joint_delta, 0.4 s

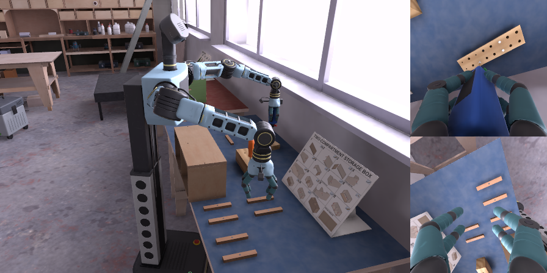R joints -41 114 23 86 -70 71 7, 467 -478 1115, 0 0 -100, -100 2 0, 50, tips 19 -34 131, 19 33 131, -19 33 131, -19 -33 131. L joints 91 44 -116 47 -69 70 91, 585 429 1032, 3 -4 -100, -4 100 -4, 17, tips 19 16 129, 19 -17 130, -19 -17 130, -19 17 130. Torso joints 861. Base. Camera 403 -1346 1735, -12 89 -43, 99 14 -1

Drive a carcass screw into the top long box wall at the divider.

R503498499502498501500501t500500500i500500500m500500500r500499500 L535518499532489523515485t498462475i501551443m501551443r501449445 B500500500
